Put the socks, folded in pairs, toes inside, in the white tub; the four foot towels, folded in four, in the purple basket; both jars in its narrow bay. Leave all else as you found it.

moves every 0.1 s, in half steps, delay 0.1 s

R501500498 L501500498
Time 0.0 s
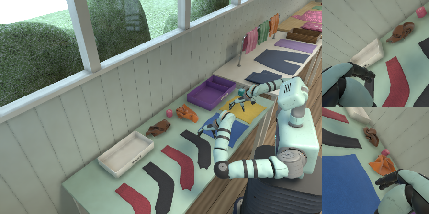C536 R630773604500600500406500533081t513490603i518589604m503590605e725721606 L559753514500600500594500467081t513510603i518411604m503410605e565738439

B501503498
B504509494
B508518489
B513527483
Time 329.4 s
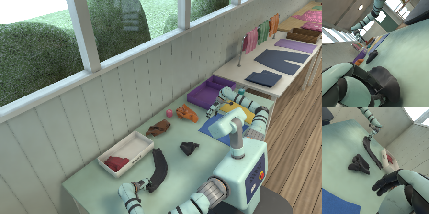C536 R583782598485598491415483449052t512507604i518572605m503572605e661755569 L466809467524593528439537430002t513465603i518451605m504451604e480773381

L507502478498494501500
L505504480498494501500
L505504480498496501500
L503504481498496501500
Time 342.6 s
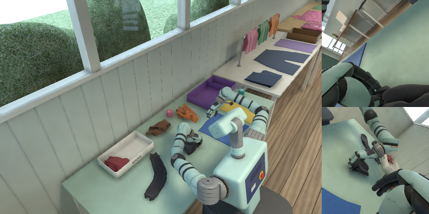C536 R584782598485598491416483449052t512507604i518572605m503572605e661755569 L552811556504599514400504499000t512464602i517452604m503453604e512769481

L497470497501500496500
L496466499498498494500
L496462499498494492500
L493454498498492492500
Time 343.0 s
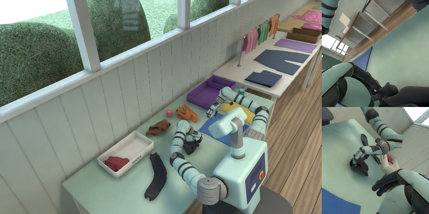C536 R584782598485598491416483449052t512507604i518572605m503572605e661755569 L551805556507599514400507498000t512464602i517452604m503453604e511766481

L489448497498488492500
L487446499497484488500
L485444500497482488500
L485442500499480488500
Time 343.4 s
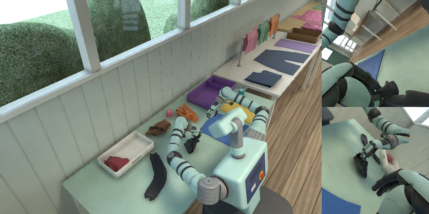C536 R584782598485598491416482449052t512507604i518572605m503572605e661755569 L549793556513598513402514488000t512464602i517452604m503453604e506763480

L485440500498480486500
L486444502499480488500
L488446503499482488500
L488448503499482488500e483478492
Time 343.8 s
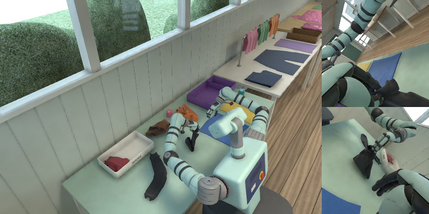C536 R584782598485598491416482449052t512507604i518572605m503572605e661755569 L546780557520597514406523473000t512464602i517452604m503453604e501759478

L491450504501482489500e483478492
L491450506501482489500
L494450508501482489500
L494450510503482489500
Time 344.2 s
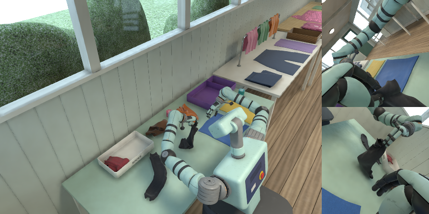C536 R584782598485598491416483449052t512507604i518572605m503572605e661755569 L544768559526595517413531460000t512464602i517452604m503453604e498754476

L495452512503482489500
L495454512503480489500
L495454512503480489500
L495454512504482491500
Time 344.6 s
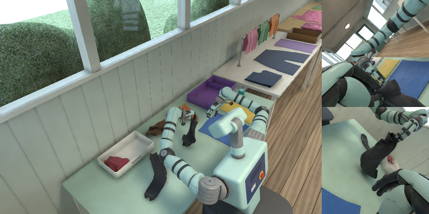C536 R584782598485598491416483449052t512507604i518572605m503572605e661755569 L543757562531592523423538449000t512464602i517452604m503453604e496750475

L497454511506484490500
L499454511506484492500
L497456511505484495500
L497456511505486495500
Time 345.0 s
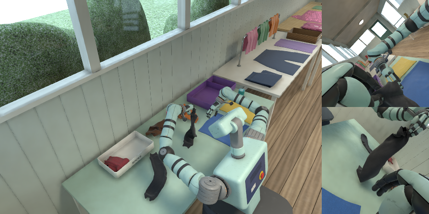C536 R584782598485598491416483449052t512507604i518572605m503572605e661755569 L542746565534589530433545441000t512464602i517452604m503453604e496746475

L499456511507488494500
L499458513507488494500
L499458513505488497500
L499458513505488497500
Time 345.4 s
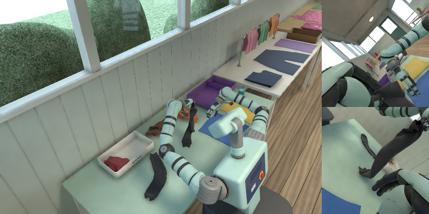C536 R584782598485598491416483449052t512507604i518572605m503572605e661755569 L542736569534587537442550436000t512464602i517452604m503453604e497741476

L501458512505490497500e509470504
L501460512505490497500e509470502
L499460513505490497500
L501460512505490497500
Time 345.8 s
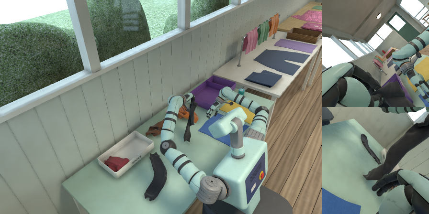C536 R584782598485598491416483449052t512507604i518572605m503572605e661755569 L542727573533584542448554433000t512464602i517452604m503453604e499735476

L504462514503492497500
L502462514504492499500
L504464514504494499500
L503478505504496499500
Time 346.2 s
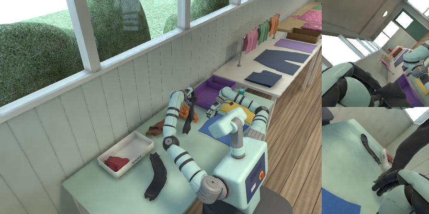C536 R584782598485598491416483449052t512507604i518572605m503572605e661755569 L542718577532583546454556432000t512464602i517452604m503453604e503729478

L502494499502498499500
hold
L499500496
hold
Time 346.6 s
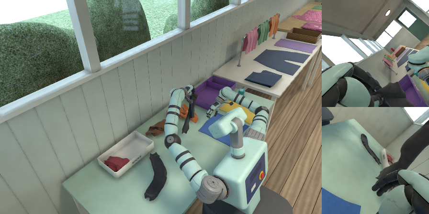C536 R584782598485598491415483449052t512507604i518572605m503572605e661755569 L542716578532582548455557431000t512464602i517452604m503453604e505727479

hold
hold
L498500494
hold
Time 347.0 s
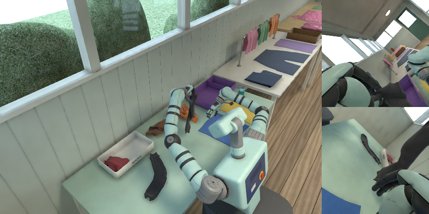C536 R584782598485598491416483449052t512507604i518572605m503572605e661755569 L542716578532582548455557431000t512464602i517452604m503453604e505727479

hold
hold
hold
hold
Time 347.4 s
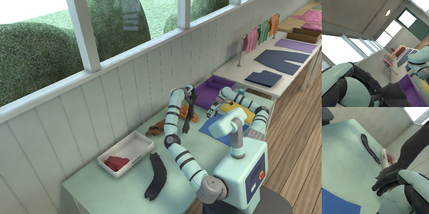C536 R584782598485598491416483449052t512507604i518572605m503572605e661755569 L542716578532582548455557431000t512464602i517452604m503453604e504727479

hold
hold
hold
hold
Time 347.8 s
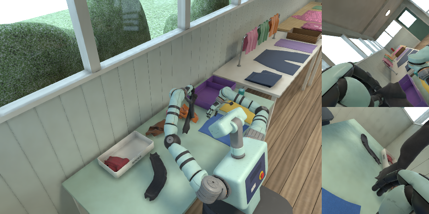C536 R584782598485598491416483449052t512507604i518572605m503572605e661755569 L542716578532582548455557431000t512464602i517452604m503453604e504727479

hold
hold
hold
hold
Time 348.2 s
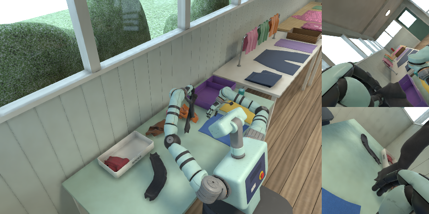C536 R584782598485598491416483449052t512507604i518572605m503572605e661755569 L542716578532582548455557431000t512464602i517452604m503453604e504727479

hold
hold
hold
hold
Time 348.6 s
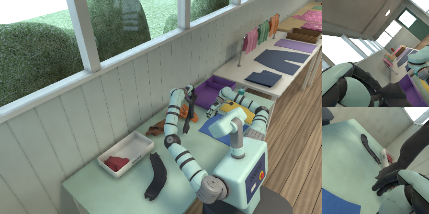C536 R584782598485598491416483449052t512507604i518572605m503572605e661755569 L542716578532582548455557431000t512464602i517452604m503453604e504727479

hold
R497498497500506500500 L495504489500496500500
R495496497500510500500 L491510480500494500500
R493496496500512500500 L488512476500494500500
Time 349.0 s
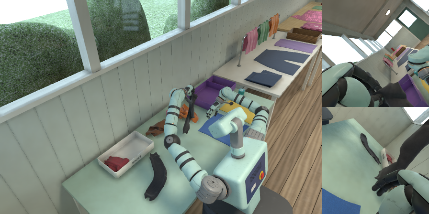C536 R583782598485598491415482451052t512507604i518572605m503572605e661755568 L541716577531582548456557431000t512464602i517452604m503453604e503728478

R493496496500514500500 L488514476500494500500
R493498498500514500500 L491516475
R491496498501514502500 L491518475500498500500
R491496498502514501500 L491516475500498500500
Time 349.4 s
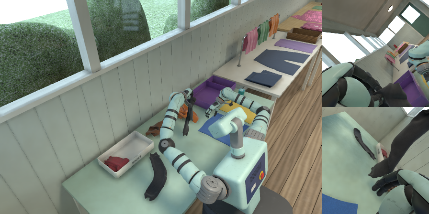C536 R582781598484598492410483460052t512507604i518572605m503572605e663755567 L539719573529582550459557429000t512464602i517452604m503453604e496730473

R491498496502514499500 L491518473500498500500
R491498496500516500500 L490518471
R489496497500516500500t500501500i500499500m500499500 L490520471
R489496497500516500500 L492520471
